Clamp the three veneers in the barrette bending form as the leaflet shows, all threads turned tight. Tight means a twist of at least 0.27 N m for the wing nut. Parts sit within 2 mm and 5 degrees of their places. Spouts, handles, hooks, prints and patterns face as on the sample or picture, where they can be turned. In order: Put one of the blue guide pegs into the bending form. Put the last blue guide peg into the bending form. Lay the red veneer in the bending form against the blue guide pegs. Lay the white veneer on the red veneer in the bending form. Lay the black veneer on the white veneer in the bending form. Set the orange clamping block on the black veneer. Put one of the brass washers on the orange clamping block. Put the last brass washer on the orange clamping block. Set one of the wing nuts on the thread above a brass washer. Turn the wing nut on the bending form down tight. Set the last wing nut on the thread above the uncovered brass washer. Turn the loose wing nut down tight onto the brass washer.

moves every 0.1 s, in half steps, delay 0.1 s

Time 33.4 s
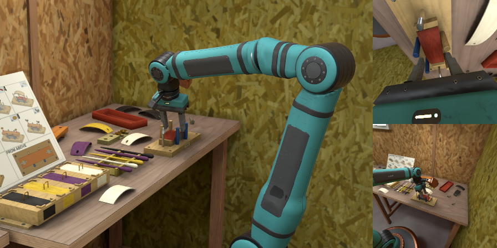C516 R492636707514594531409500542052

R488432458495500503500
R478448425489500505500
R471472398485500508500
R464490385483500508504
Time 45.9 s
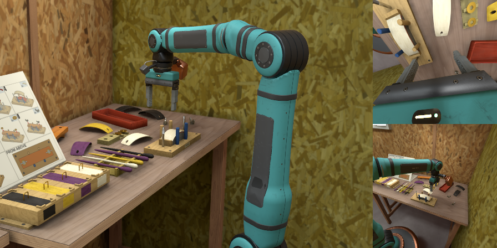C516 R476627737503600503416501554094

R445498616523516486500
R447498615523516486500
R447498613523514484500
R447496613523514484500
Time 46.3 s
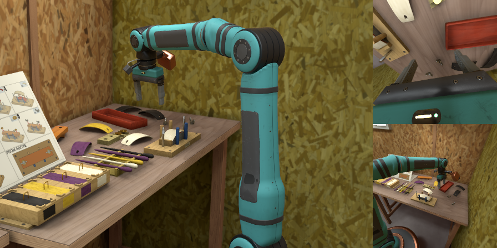C516 R467627757512598515421500561094

R447496613522514482500
R447496613522514482500
R447496613522514480500
R449496613522516480500
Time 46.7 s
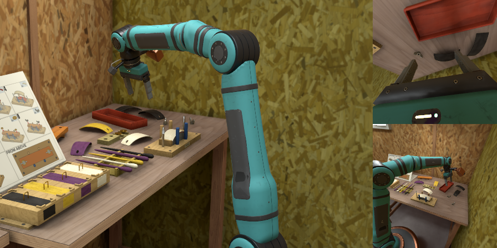C516 R455627781527592528428500569094

R451500613524518478500
R452516608522516478500
R452532600516512482500
R459546586513510487500
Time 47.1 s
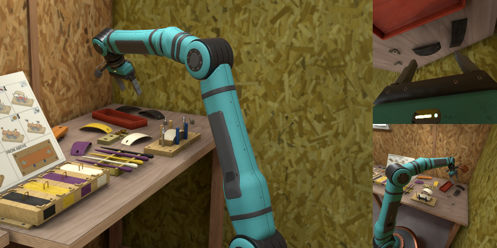C516 R445631801541584535435500576094

R469548567510508489500
R482540543508506492500
R490526525
R495512512503502497500
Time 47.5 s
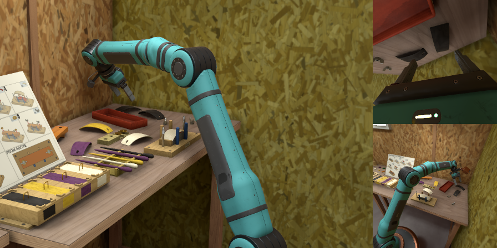C516 R441638809547580537438500578094

hold
hold
hold
hold
hold
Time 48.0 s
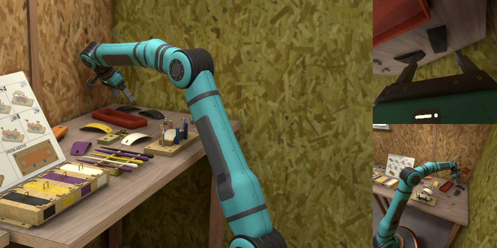C516 R441639810547580537438500579094

hold
hold
hold
hold
hold
R503494497
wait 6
R504502501500500500486
R508510506
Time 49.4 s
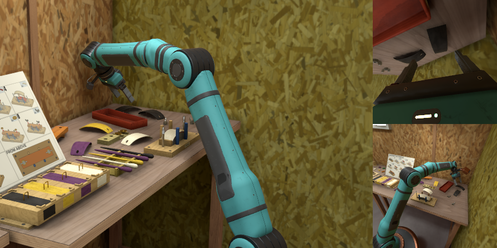C516 R441639810547580537438500579088

R512524516
R517532521
R519534520
R520528516
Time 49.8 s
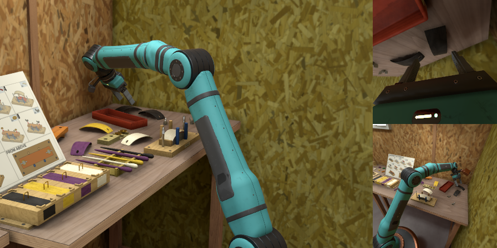C516 R443644813547580537438500579080

R517520510
R512514505
R507506502
hold
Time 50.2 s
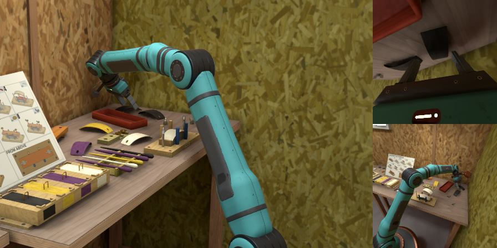C516 R446648815547580537438500579080

hold
R501496498500498502460
hold
hold
